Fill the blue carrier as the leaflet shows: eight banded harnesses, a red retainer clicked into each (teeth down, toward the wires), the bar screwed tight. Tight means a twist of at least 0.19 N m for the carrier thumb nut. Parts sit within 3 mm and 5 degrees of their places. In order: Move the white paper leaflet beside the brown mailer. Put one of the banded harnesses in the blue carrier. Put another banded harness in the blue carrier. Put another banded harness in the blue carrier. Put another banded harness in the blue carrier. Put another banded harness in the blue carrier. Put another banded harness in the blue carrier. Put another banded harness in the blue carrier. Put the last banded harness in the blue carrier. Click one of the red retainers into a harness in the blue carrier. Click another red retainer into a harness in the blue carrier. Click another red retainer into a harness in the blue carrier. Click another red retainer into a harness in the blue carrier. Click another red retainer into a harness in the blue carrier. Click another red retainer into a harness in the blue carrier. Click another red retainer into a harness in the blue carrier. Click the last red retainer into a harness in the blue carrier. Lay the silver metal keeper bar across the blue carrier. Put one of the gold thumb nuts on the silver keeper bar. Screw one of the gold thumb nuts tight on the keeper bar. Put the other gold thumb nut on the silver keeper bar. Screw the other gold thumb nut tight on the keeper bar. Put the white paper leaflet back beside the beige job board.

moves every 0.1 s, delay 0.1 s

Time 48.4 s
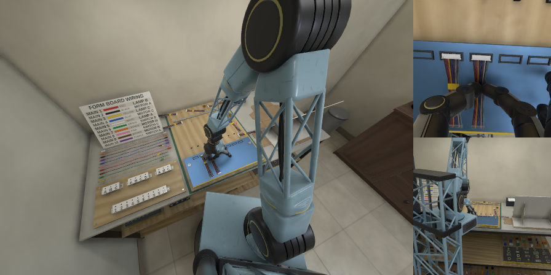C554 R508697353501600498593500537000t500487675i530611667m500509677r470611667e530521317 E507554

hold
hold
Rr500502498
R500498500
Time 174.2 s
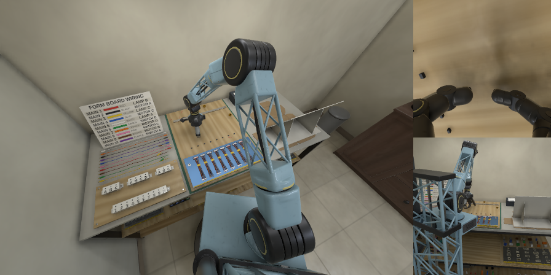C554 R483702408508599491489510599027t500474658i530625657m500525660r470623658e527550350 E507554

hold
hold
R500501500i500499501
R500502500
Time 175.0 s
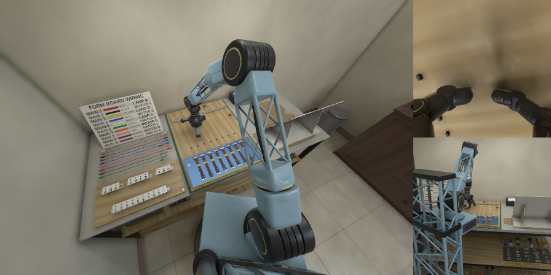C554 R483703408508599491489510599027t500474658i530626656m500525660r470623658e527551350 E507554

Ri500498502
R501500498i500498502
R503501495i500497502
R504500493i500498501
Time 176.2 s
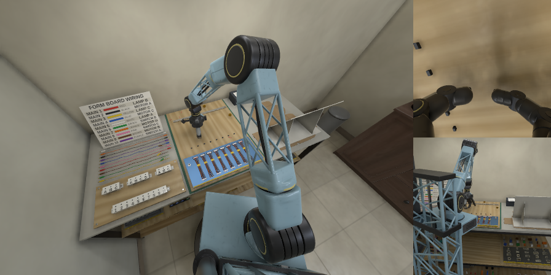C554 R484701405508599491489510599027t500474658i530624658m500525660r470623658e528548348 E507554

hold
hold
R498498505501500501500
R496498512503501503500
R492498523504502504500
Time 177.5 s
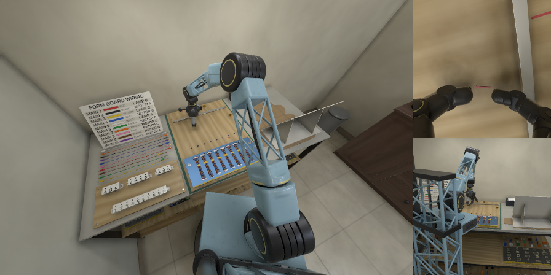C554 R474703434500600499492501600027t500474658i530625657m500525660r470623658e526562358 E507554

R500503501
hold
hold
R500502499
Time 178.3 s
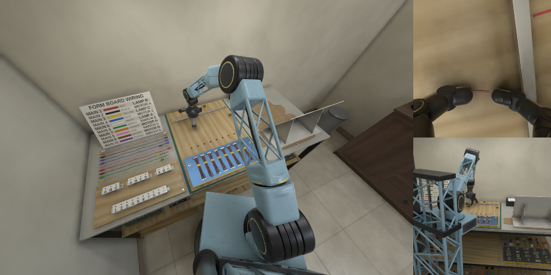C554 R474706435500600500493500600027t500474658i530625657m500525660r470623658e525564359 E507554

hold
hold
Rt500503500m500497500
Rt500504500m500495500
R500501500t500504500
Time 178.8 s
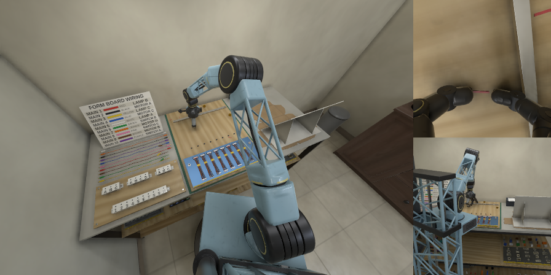C554 R474706435500600500493500600025t500475658i530625657m500523660r470623658e525564360 E507554

Rt500503500m500496500
Rt500499500m500499500
Rt500499500i500497503m500499500r500499500
Ri500496504m500498500r500498502
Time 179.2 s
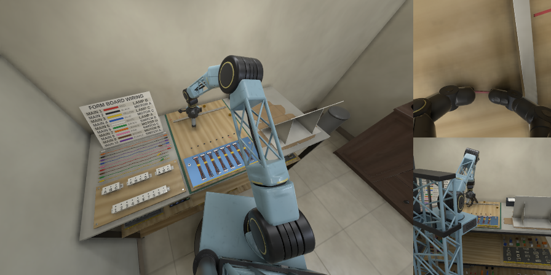C554 R473706435500600500493500600019t500477657i530624657m500520660r470623659e525565360 E507554

Ri500494505
Rt500501500i500494505r500499500
hold
R500500499
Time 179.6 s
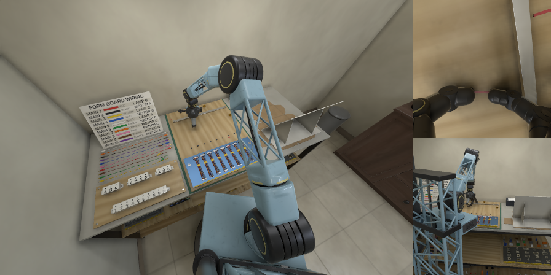C554 R473706435500600501493499600019t500477657i530619662m500519660r470619662e525564360 E507554

R500498499
R500495499i500497502m500498499
R500492499
R501485497499504500500r500504497
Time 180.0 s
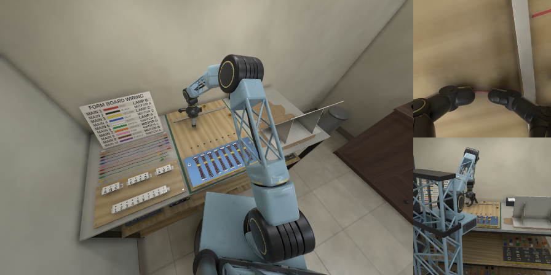C554 R473705435500600501493499600019t500477658i530616664m500519660r470615665e525564359 E507554

R503478493500510500500
R508477481500516500500
R515484464500520500500
R521493451500522500500
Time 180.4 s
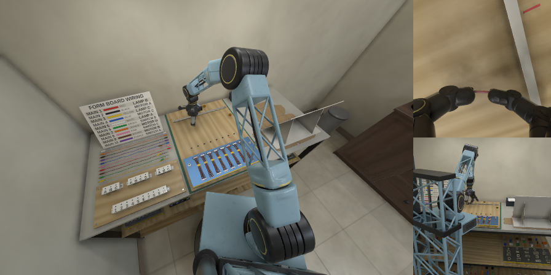C554 R476697430500600501508499600019t500477658i530615665m500519660r470619662e526557355 E507554

R523497445500524500500
R524499444499525500500
R525499444499525500500
R524499444499525499500
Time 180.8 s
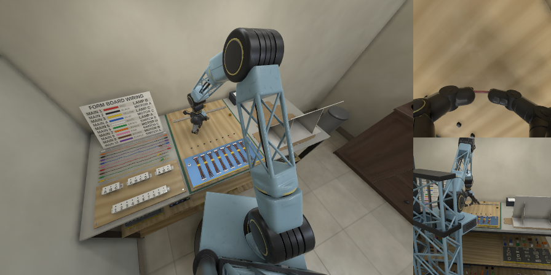C554 R485696408500600501541499591018t500477658i530615665m500519660r470619662e525542342 E507554

R523499444499525499500
R523499444499525499500
R524499444499525500500e500477471
R523499446499524500500e500480472
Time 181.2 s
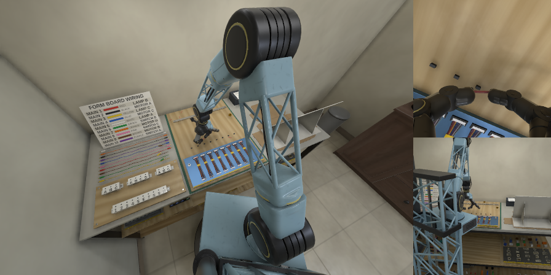C554 R494696385501600501570498571018t500477658i530615665m500519660r470619662e524531329 E507554

R521500450499523499500e498483475
R516502460499521499500
R511504473500519499500
R507505486500514500500
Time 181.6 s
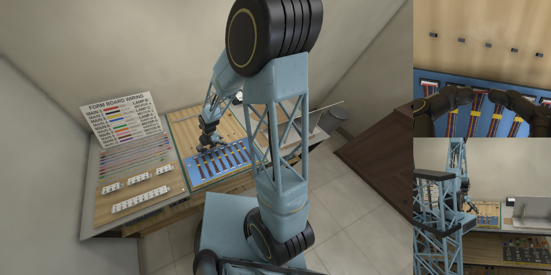C554 R502696367501600501589499545019t500477658i530615665m500519660r470619662e523523319 E507554

R502503494499507500500
hold
hold
hold
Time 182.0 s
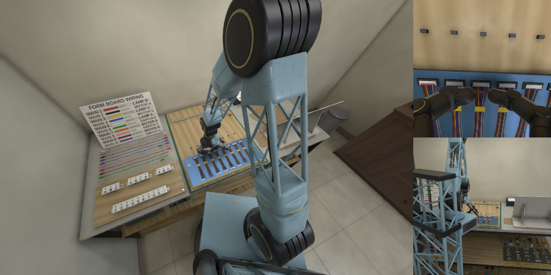C554 R502697364501600500593499536019t500477658i530615665m500519660r470619662e522523318 E507554

R500504500
R500508500
R500511500
R500510500
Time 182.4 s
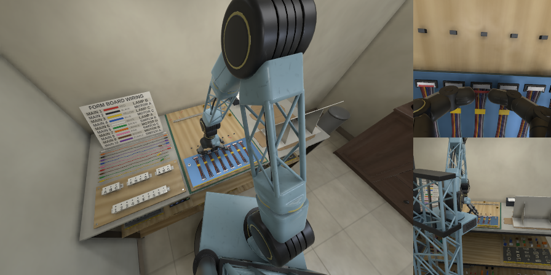C554 R502699364501600500593499537019t500477658i530615665m500519660r470619662e521524319 E507554

R501506500
hold
hold
hold
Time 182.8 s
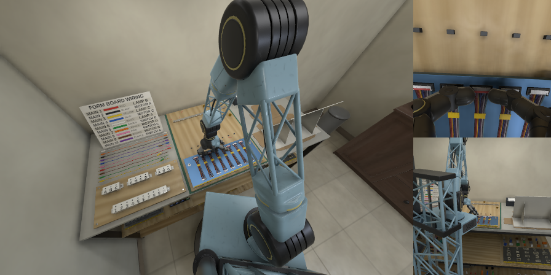C554 R503701364501600500593499537019t500477658i530615665m500519660r470619662e520526321 E507554

Rm500499500
Rt500501500m500499500
Rt500499500m500501500
hold
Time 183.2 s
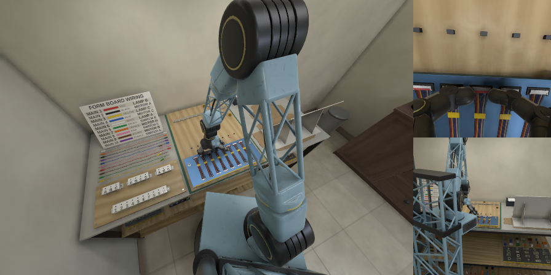C554 R503701364501600500593499537019t500477658i530615665m500519660r470619662e520526321 E507554

Rt500498500m500502500
Rt500496500i500505497m500505500r500503498
Rt500497500i500507495r500504497
Ri500507495r500504496
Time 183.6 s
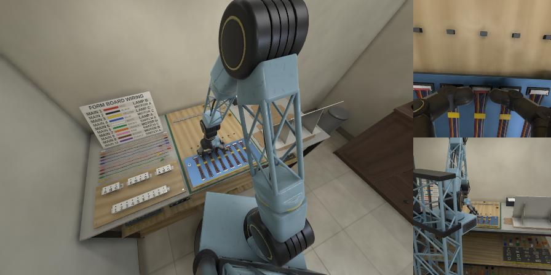C554 R503701364501600500593499537024t500475658i530618662m500522660r470620661e520526321 E507554

Ri500504496r500503497
Ri500502498
R500499500i500504496r500502498
R500498500i500503497
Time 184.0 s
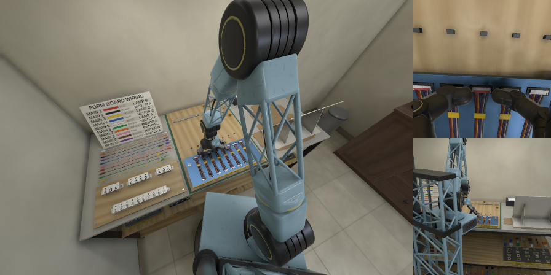C554 R503701364501600500593499537028t500473658i530621661m500524660r470624658e520526321 E507554

R503497501501500498500i500505496
R510496504502500496500i500503497
R514497506502500494500i500505496
R516498508502500494500
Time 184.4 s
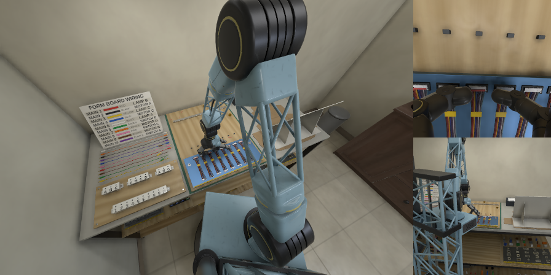C554 R505700365505600502593495537028t500473658i530621660m500524660r470625657e519525320 E507554

R512501506502500496500i500503497
R506502502
R502504500
R500505500500500499500
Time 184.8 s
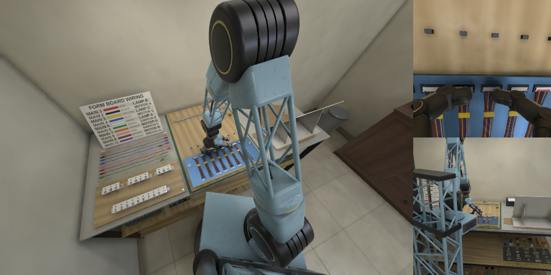C554 R509700367509600504593490537028t500473658i530625657m500524660r470625657e515525318 E507554

R500506500
R501507500t500500501
R501508500
R502509500t500499503
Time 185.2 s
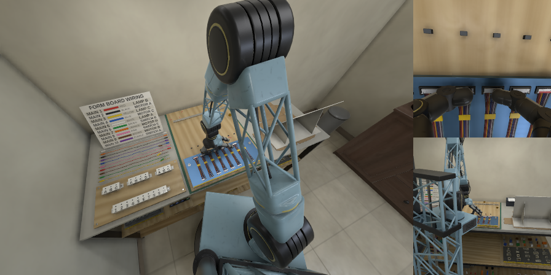C554 R509702367509600504592490537026t500475656i530625657m500524660r470625657e514526320 E507554

R502509500
Rt500498505
Rt500497505
Rt500497506
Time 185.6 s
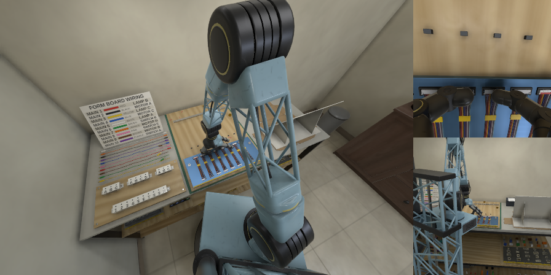C554 R509702367508600504593491537025t500476655i530625657m500524660r470625657e515527321 E507554

Rt500496506
Rt500496507
Rt500495507
Rt500495508
R502508500t500494508
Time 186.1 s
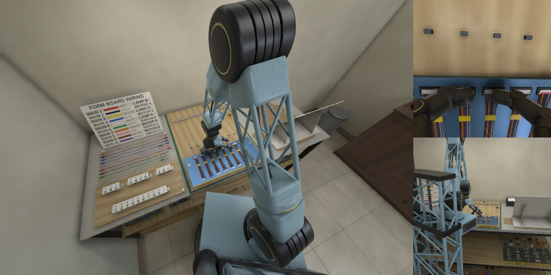C554 R509702368508600504593491537025t500476655i530625657m500524660r470625657e515527321 E507554

R502504500t500494508
R502499500t500493508
R501496500
R502493499500498499500
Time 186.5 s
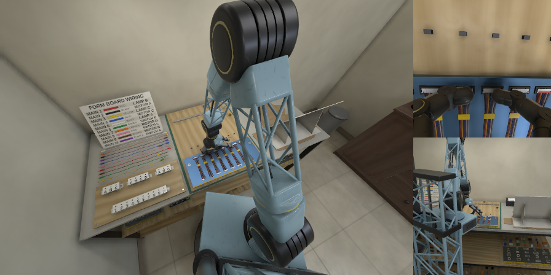C554 R509701367508600503593491537027t500474659i530625657m500524660r470625657e516526319 E507554

R509490500499490501500e514492495
R521487501497481503500t500499499e529490499
R532490502495477504500t500503495e537492504
R538494503495477505500t500504495e539495508
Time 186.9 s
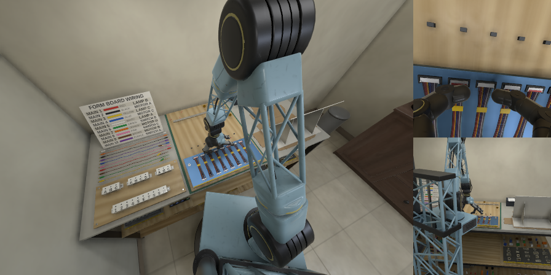C554 R513697367507600503587493548032t500470663i530625657m500524660r470625657e522523317 E507554

R541498503494477504500t500503496e537499509
R543498503494476504500e533500509
R543498503493475503500e528502509
R544498504493473503500e527503510
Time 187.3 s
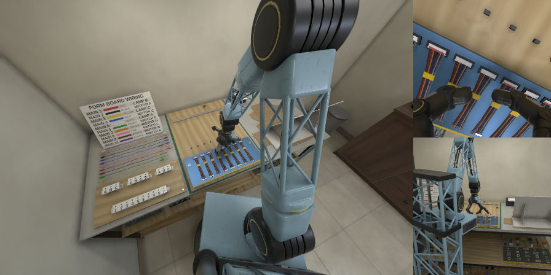C554 R529695368501600496567502574028t500473658i530625657m500524660r470625657e536522320 E507554

R545499504492471502500
R540501503491470501500
R527504502491472500500
R513506501493479500500
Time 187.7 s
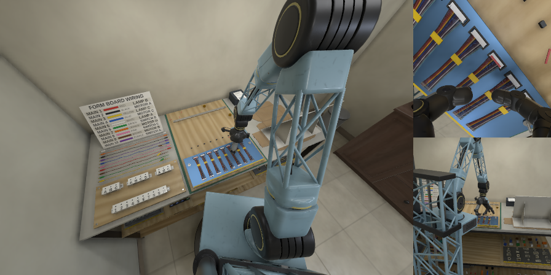C554 R546695369501599486533513594028t500474658i530625657m500524660r470625657e547524325 E507554

hold
hold
hold
hold
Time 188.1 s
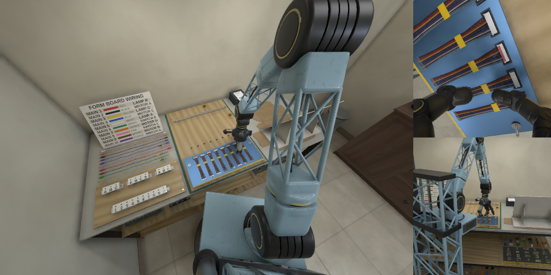C554 R549696369504598480515520597028t500474658i530625657m500524660r470625657e549526328 E507554

R497501499
R493503496
R487506493
R485508492500499500500
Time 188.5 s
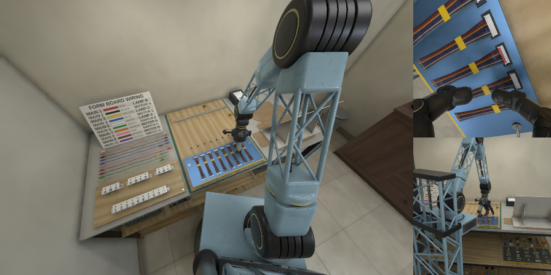C554 R548696369504598480515519597028t500474658i530625657m500524660r470625657e548526328 E507554

R489509494
R495509497
hold
R500502500
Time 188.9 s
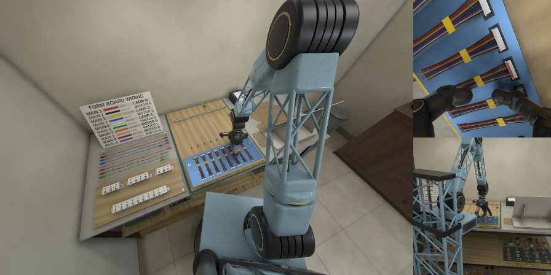C554 R544700366504598480514519597028t500474658i530625656m500524660r470625657e546528330 E507554

hold
Ri500498502
hold
R502501501
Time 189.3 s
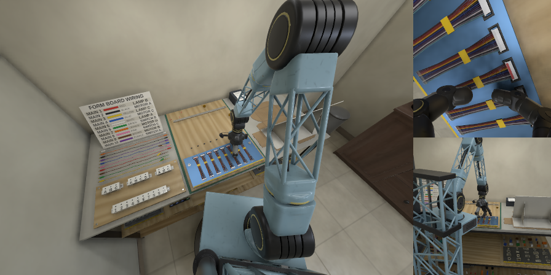C554 R544700366504598481514519597028t500474658i530626656m500524660r470625657e546528330 E507554

R506501502i500498502
R512501505
R518500508i500497503
R523500510i500498502
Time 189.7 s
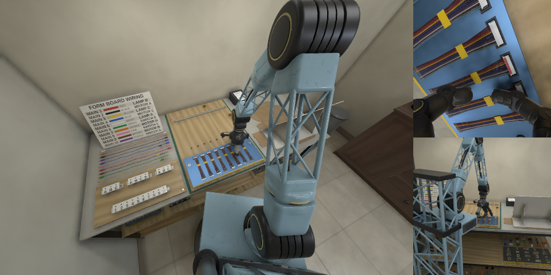C554 R547700368504598481514518597028t500474658i530626656m500524660r470625657e547528331 E507554

R526501511i500499501
R527501511
R526501512
R525500511
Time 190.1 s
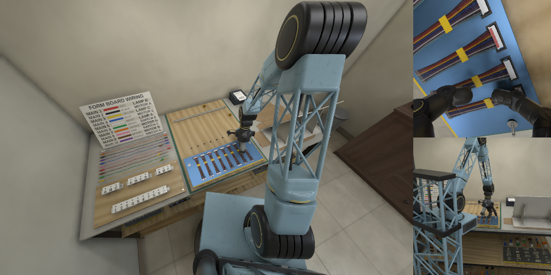C554 R557700372504598480514519597028t500474658i530625656m500524660r470625657e552529332 E507554

R525500511i500500499
R522500509
R516501506i500499501
R509500504
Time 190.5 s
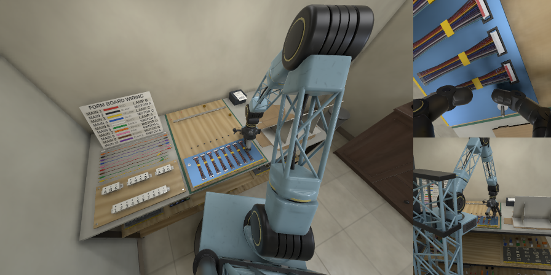C554 R566700376504598481514519597028t500474658i530624658m500524660r470625657e558530334 E507554

R504499502i500501498
R501497500i500500499
R499494499i500499500
R499493500
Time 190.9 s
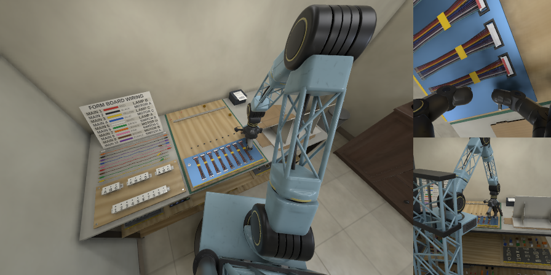C554 R568699377504598480514519597028t500474658i530621660m500524660r470625657e559531333 E507554

R500495500i500503498
Ri500506495
Ri500505496
Ri500503497
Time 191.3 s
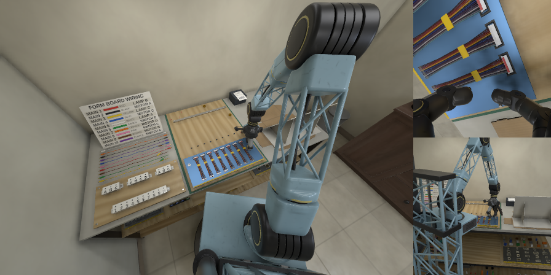C554 R568698377504598480514519597028t500474658i530623659m500524660r470625657e558530332 E507554

R500500501501498500500
R499500506502488500500
R498499513504475501500
R496499525505465502500
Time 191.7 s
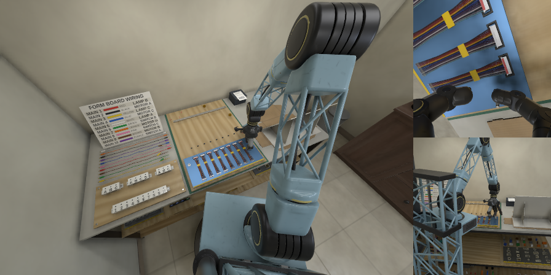C554 R567698378506598482504518598028t500474658i530624657m500524660r470625657e558529332 E507554

R495499537505460503500
R494500547505458504500
R494501553505457505500
R495506549505458506500
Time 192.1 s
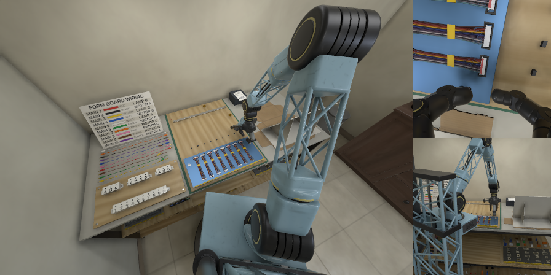C554 R565698394508599493450510586028t500474658i530625657m500524660r470625657e562531334 E507554

R497512541504459506500
R498516524503462506500
R500515510502468505500
R500509502502480504500
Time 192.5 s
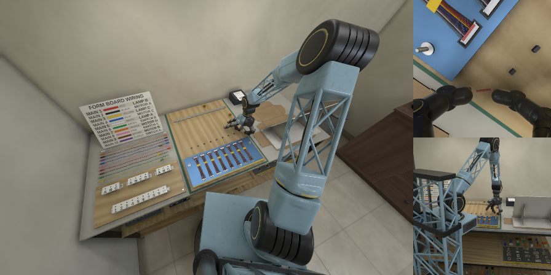C554 R564702408502600499411502546028t500474658i530625657m500524660r470625657e574539340 E507554

hold
hold
R500500499
hold
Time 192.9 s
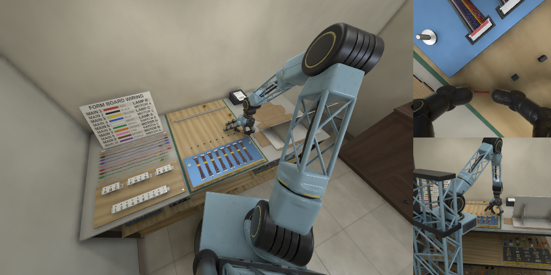C554 R564704408500600500406499535028t500474658i530625657m500524660r470625657e580541341 E507554

hold
R500502502500499500500
R501504504500498500500
R501506504
R501505503500499500500
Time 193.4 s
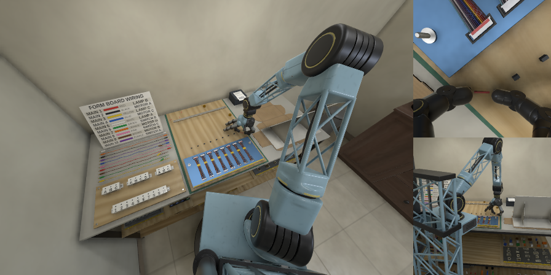C554 R564705409500600500406499534028t500474658i530625657m500524660r470625657e580542341 E507554

R500503501
hold
hold
Rt500503500m500497500
Rt500504500m500495500
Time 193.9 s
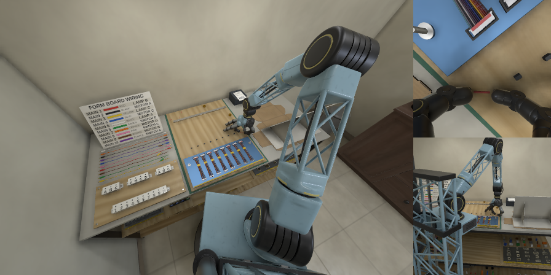C554 R564706410500600500406499533027t500474657i530625657m500524660r470625657e580543342 E507554

hold
Rt500503500m500496500
Rt500503500
Rt500498500m500499500
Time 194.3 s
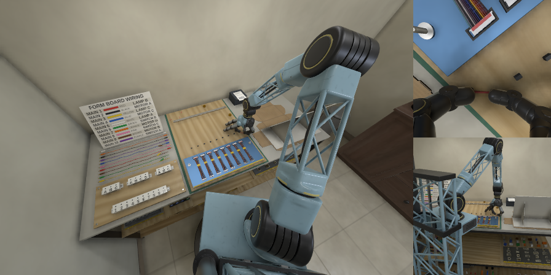C554 R564706410500600500406500533019t500477657i530625657m500519660r470625657e580543342 E507554

Rt500499500i500497503r500497503
Ri500494505m500497499r500495504
Rr500494505
Rt500501500r500494505
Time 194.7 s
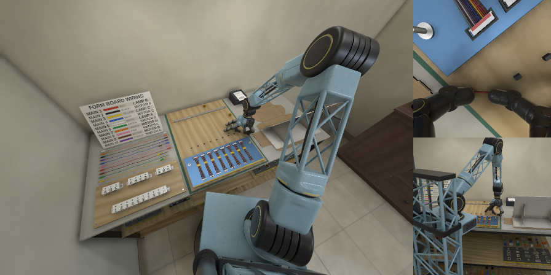C554 R564706410500600500406499533019t500477657i530620661m500519660r470621660e580543342 E507554

Ri500496503m500498500
hold
R500500500
R500498500
R501495500
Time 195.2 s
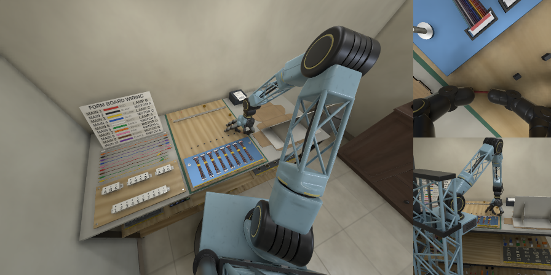C554 R564706410499600501406499533019t500477657i530618662m500518660r470618663e581543342 E507554

R501491500
R499486499500507500500
R497482498500520500500
R491481492499532500500
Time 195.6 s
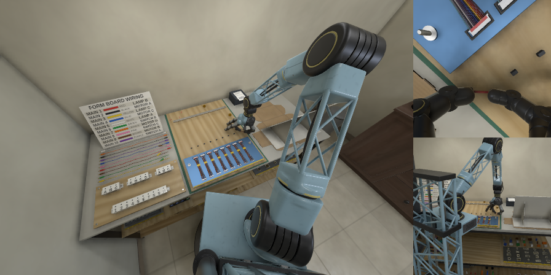C554 R564702409499600501408499539019t500477657i530616664m500518660r470617664e580541340 E507554

R482484483499539500500
R473490474499542500500
R468495470500544500500
R467498469500546500500
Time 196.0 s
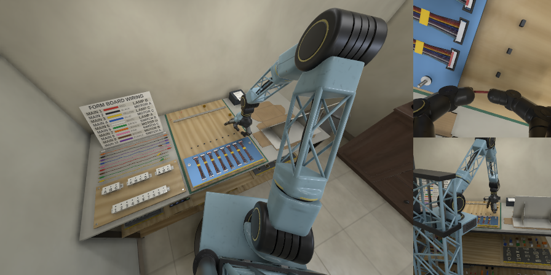C554 R556696402500600501442499582019t500477657i530616664m500518660r470617664e569533335 E507554

R467499469500547500500
R467499469500546500500
R468499470500545500500
R469500470499545500500
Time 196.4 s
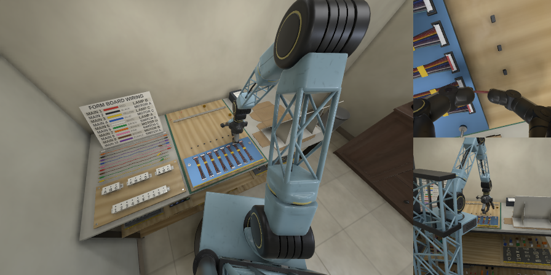C554 R543696390500600502504498600019t500477657i530616664m500518660r470617664e551527330 E507554

R470500471499544500500
R470500472500542500500
R473499475500541500500
R477501478500541500500
